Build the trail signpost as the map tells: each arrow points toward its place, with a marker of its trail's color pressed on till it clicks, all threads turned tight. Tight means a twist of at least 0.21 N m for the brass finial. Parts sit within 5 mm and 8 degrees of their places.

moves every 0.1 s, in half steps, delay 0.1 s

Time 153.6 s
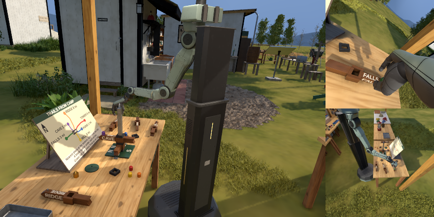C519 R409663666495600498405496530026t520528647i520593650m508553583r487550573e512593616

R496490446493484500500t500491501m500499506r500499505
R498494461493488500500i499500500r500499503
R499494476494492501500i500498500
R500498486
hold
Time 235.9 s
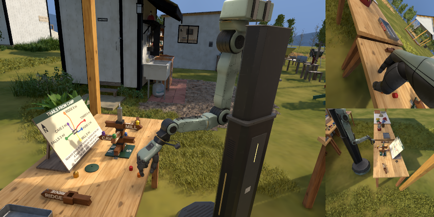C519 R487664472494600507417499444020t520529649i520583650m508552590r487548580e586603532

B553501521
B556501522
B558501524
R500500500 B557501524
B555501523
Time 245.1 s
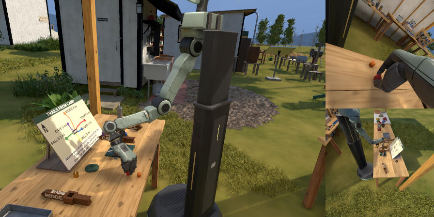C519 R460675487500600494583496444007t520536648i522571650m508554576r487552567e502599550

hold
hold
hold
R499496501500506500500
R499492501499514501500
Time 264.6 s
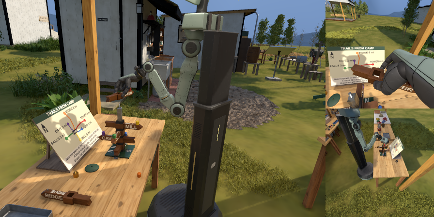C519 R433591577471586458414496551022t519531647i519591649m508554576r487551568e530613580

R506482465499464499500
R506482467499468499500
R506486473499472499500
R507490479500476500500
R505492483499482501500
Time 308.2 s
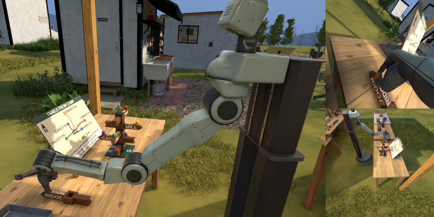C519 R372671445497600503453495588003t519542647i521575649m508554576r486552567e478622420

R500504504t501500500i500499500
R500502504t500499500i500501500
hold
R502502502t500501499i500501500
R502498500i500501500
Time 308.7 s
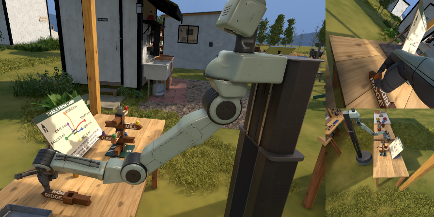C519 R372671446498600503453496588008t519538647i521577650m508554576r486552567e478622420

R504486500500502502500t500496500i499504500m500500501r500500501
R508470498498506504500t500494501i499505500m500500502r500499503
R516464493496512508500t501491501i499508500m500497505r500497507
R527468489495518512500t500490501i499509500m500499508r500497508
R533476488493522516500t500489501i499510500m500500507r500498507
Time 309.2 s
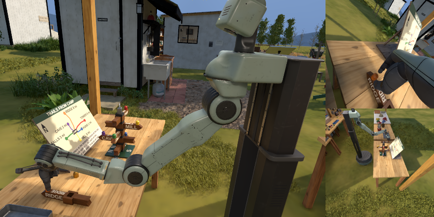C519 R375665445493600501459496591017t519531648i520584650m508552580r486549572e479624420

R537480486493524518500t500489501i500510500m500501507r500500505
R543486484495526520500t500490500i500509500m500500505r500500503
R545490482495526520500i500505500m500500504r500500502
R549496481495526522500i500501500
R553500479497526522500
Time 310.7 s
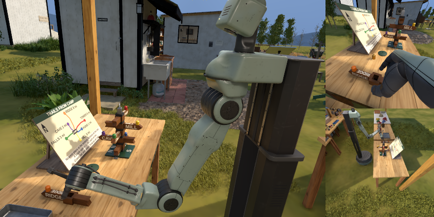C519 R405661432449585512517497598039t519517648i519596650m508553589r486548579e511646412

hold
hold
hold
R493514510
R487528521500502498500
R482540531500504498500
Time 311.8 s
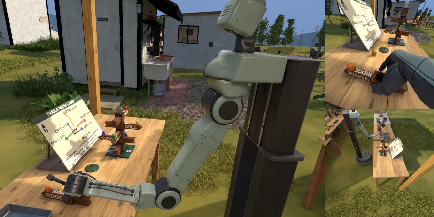C519 R401675440451586514520496598032t519521649i519592650m508553589r486548579e510645414

Rt500504500i500495500
Rt500504500i500495500
Rt501501500i500499500
Rt502522495i503478495m500500498r500500498
Rt505543485i507459485m500500496r500500496
R500500500t507557474i511446473
R500496500t507555475m500500496r500500496
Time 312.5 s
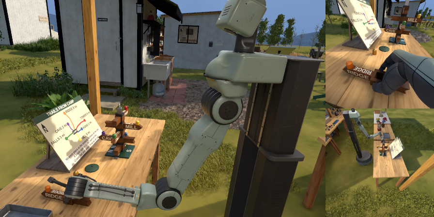C519 R401677440451586514520496598024t519526649i520586650m508553587r486548577e511646415

R502484504t507556474i511444472m500500496r500500497
R505466510t507553475i512442472m500500496r500500497
R509452525t507551476m500500496r500501497
R514442539t507549477i512438471m500500496r500501497
R521436555
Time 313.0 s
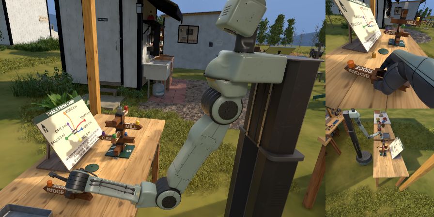C519 R402670443451586513520496598021t519532648i519591649m508553581r486549572e511646416

R526432568500498500500m500500497r500501497
R526432574
R528434576m500501498r500501498
R528434576500500500500
R526432574500498500500
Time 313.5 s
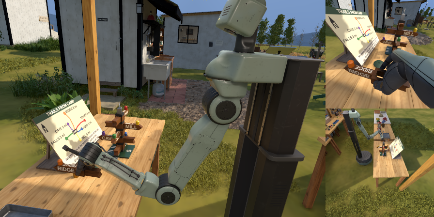C519 R409652461450586512519497598021t519532648i519591649m508553577r486550568e511646422

R524430573
R524430571502500500500
R524428569502500500500
R524428567
R524424567502498500500
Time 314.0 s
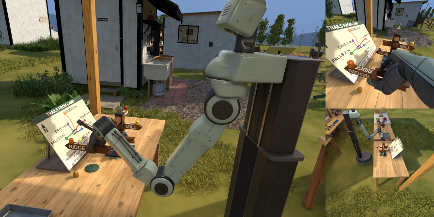C519 R416632482450586511517497598022t519532648i519591649m508554576r486551568e506643431

R522424567
R522424567
R524426567500500500500
R528430572
R530434576
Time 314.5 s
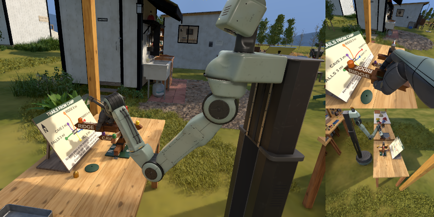C519 R423612501450586511516497599022t519532648i519591649m508554576r486551568e497635445

R534440578502498500500
R536446580
R538452582
R541454584500500502500
R543460586
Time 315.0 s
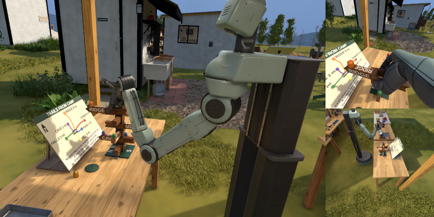C519 R431597521450586511515496599022t519532648i519591649m508554576r486551568e494625463

R543466586
R540472578502498500500
R536476568
R531482556
R524488543
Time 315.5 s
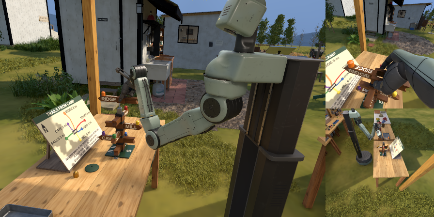C519 R442588544450586510513496599022t519532648i519591649m508554576r486551568e499617480

R516492531
R513494521
R506496508
R502496502
hold
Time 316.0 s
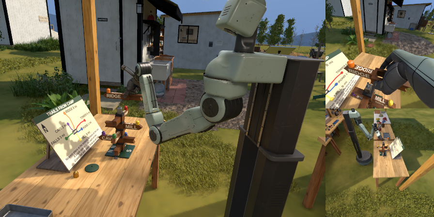C519 R448585554450586510513496599022t519532648i519591649m508554576r486551568e502614485

hold
hold
R482508495
R462516490
R453524487
R455530490
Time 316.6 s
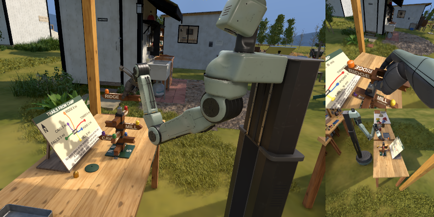C519 R445586553450586510513496599022t519532648i519591649m508554576r486551568e501615483

R470538492
R488542497
R498538498
R500534498
R500524498
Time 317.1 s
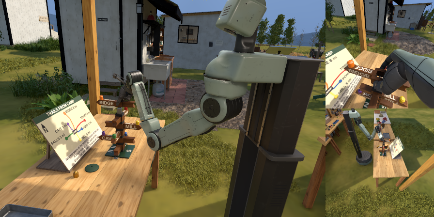C519 R437597552450586510513496599022t519532648i519591649m508554576r486551568e501620477

R500518498
Rt506548478r500501499
hold
hold
hold
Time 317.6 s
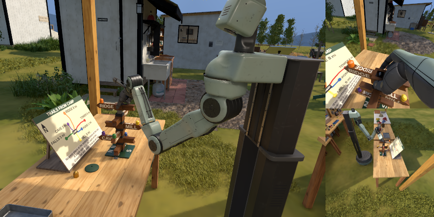C519 R436601551450586510513496599021t519532648i519592649m508554576r486552567e502623476

hold
hold
R502498498
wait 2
R500508498
R500520498
R500526498498500500500
R500524500
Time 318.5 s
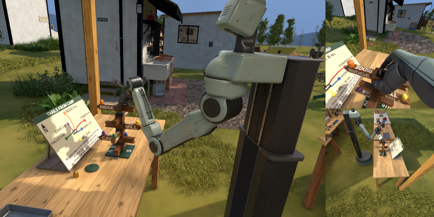C519 R437605551450586510513496599021t519533647i519593649m508554576r486552567e503624475

R500518500
R502510498
hold
R500500500
hold
hold
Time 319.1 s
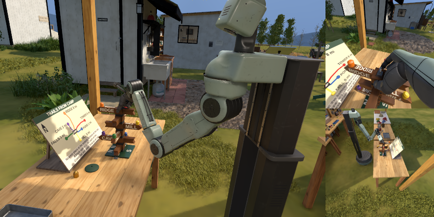C519 R437608551450586510514497599021t519533647i519593649m508554576r486552567e504626473

Rt502525492i505464491
R500498498t501500500i500499500
Rt500500499i500501500
R500498498t500501499i500502500
R500498498t500501500i500501500
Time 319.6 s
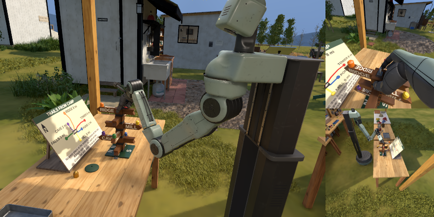C519 R437608551450586510514497599025t518531648i519595649m508554576r486552567e504626473

R502496498t500499500
R508484496t500496500i500504500m500500501r500500501
R513472491t501491500i501506500m500499506r500498506
R514468471500500496500t501489501i501506501m500500507r500497508
R507472448498500492500t501499501i501497501m500499512r500497511
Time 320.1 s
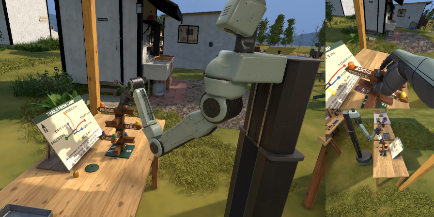C519 R439604550450586510514497599033t519525648i519600649m508553580r486550571e504625474

R488488427499500490500t500507501i500491501
R473508414499500486500t500512500i500488500
R459524410497498484500t500510500i501500500
R455534415497500484500t500502500i500498500m500500499
R450542427497500484500t501504499i501494499m500500497r500501498
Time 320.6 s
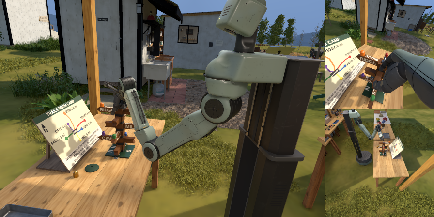C519 R433605528460591509513496599022t519533649i520595650m508552590r486548580e496626465

R443548437495500482500t500499500i500494500m499500500r500501500
R440558453495500480500t500502500i500494500m500500501r500500501
R442570465497500480500i500494500
R452580469497500482500t500502500i500490500
R460584470497500484500t500499500
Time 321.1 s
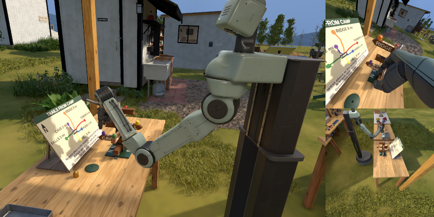C519 R418621514478597506513497599015t520534648i520585650m508552589r486548580e489626453

R466584470499500486500t500503499i500497499m500500499r500500499
R468586468499500488500t500499500i500499500m499500500
R470588468499500488500t500498500i500499500
R472586468499500488500t500501500i500496500
R476578471499500490500t500506499i501492498m500500497r500501497
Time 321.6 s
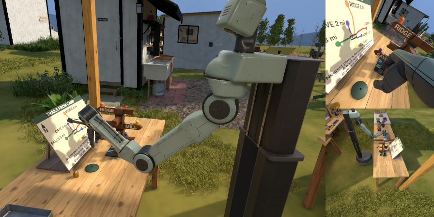C519 R410646505492600504513497599013t519534648i520580650m508552589r486548579e488627446

R479568475498500492500t501509498i502490498m501500496r500500496
R485556481498500494500t500500501i500500501m500500501r500500501
R487544483498500494500t500498501i500502501
R491532487t500495501i499505501
R494520492500500498500t500498500
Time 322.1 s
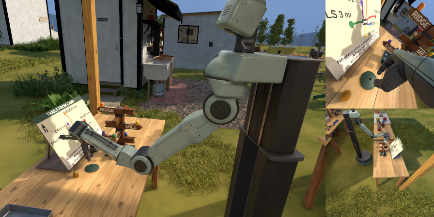C519 R405663499500600503513497599007t520537648i521575650m508552589r486548579e486627442

R498510496
R498500500
hold
hold
R500500500
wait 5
R500500502
hold
R500500500
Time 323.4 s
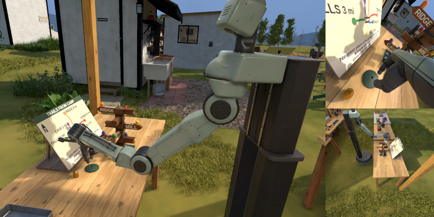C519 R405665499500600503513497599009t520536648i521576650m508552589r486549579e485626442

hold
R498502500
R486512507
R471524514
R461532520
R459536520500498500500
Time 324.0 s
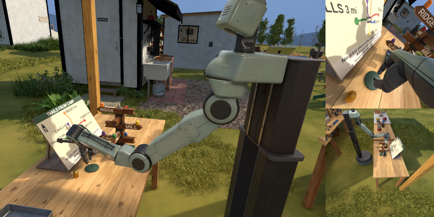C519 R402667500500600503513497599009t520536648i521577650m508552589r486549579e483623443

R463540518
R471542514
R498534506502500502500
R530526498
R554516493
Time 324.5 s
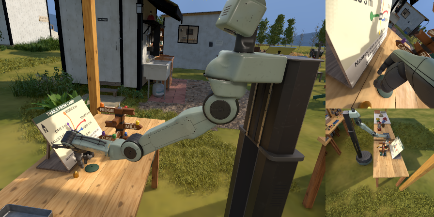C519 R394678504501600503512497599009t520536648i521577650m508552589r486549579e475614446

R564504493
R567504492t499500500i500499500
R567504492t499504499i500496499m500500498r500500499
R567504492t500508498i501492498m500500496r500500496
R567504492t499498501i499502501m500500499r500500499
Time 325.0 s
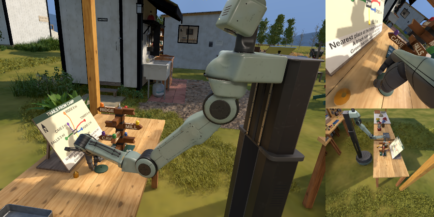C519 R410680502500600504512496599007t520537648i521575650m508552589r486549579e492632442

R567504492i499504501m500500502r500500502
R567502492t498492502
R567504490
R567506492t498495501
R569506492
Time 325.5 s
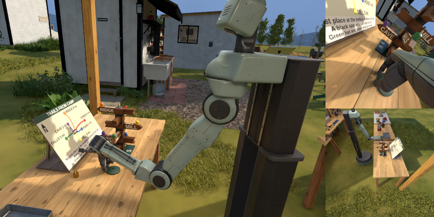C519 R428679500499600504512496599009t520536649i521576650m508552589r486549580e508643438

R569506492t497497501
R567506492
R567506490t497499500
R569506490
R569506492t497500499
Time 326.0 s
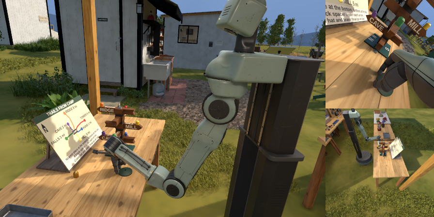C519 R446679498499600504513497599012t520534649i521577650m508552589r486549580e523650434

R565506491
R561506491t497500500
R554506493t498500500
R548506495
R542506494t498500500
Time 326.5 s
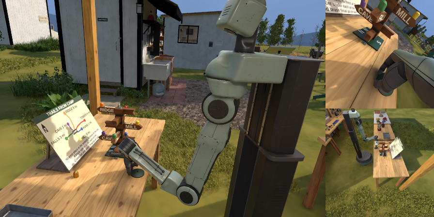C519 R463679496499600504512496599010t519535649i521577650m508552589r486549580e537654429

R536506494
R530506496
R526506497
R518504499
R512506499
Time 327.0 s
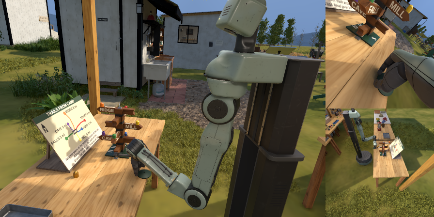C519 R472679495500600504513497599009t519536648i521577650m508552589r486549580e544655426

R508506498
Rt498499501
hold
Rt498498501
hold
hold
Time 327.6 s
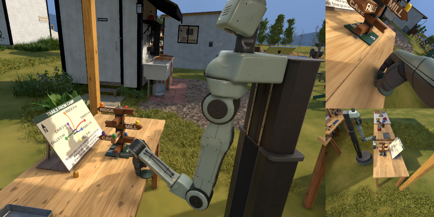C519 R474679494500600503513497599009t519536649i521577650m508552589r486549580e546655425

R506506498
R510506499t498497500
R510506499
R506506498
R504506498
hold
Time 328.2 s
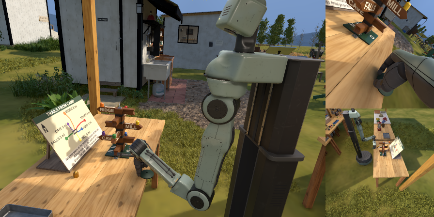C519 R475679494500600503513497599010t520536649i521577650m508552589r486549580e547655425

R502498500
R502492500t497496500i500502500
R506484498t499494500i499505500
R514480497t501493500i499509500
R524486497t502491500i499511500
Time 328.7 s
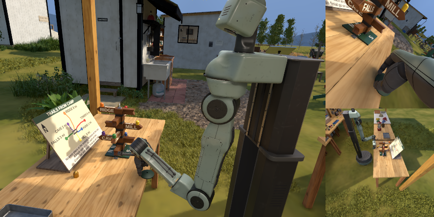C519 R477677494500600504513496599016t517531649i520579650m508552589r486549580e547655425

R532494496t502490500i499511500
R534498496t501489500i499511500
R532500496t501489500i500511500
R528504498t500489500i500511500
R522506497t500489500i500511500
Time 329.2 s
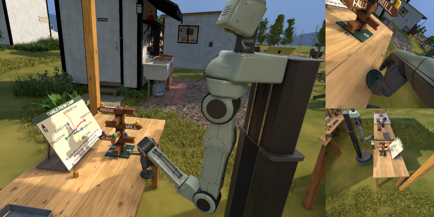C519 R486676493500600504512496599040t520515649i519597650m508552589r486549580e553655421

R516508497
R512506499
hold
R502502500
hold
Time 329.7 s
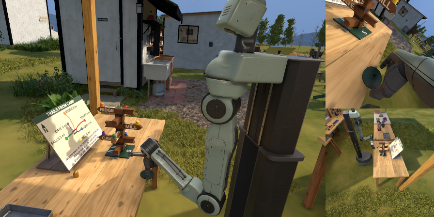C519 R489677493500600504512496599054t519506649i519606650m508552589r486549580e557655419

hold
hold
R498504502498500500500
R498510504496500500500
R500514504496500500500
R500516502
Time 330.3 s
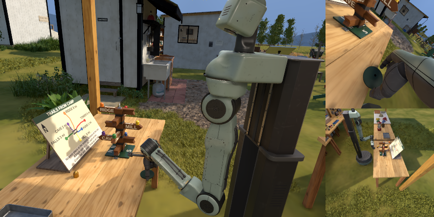C519 R489679493501600502512498599054t519506649i519606650m508552589r486549580e556655419

R500514500
R500510500
R500506500
hold
hold
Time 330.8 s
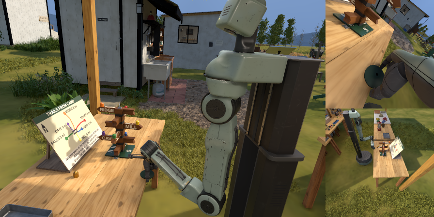C519 R489681493501600501512499599054t519506649i519606650m508552589r486549580e557655419

Rt500502500i500497500
Rt500506500i500494500
Rt500509500i500490500
Rt500510500i500490500
Rt501500500i500499500
Rt501503500i501496500m500500498r500500498
Rt500504500i501495500m500500496r500500496
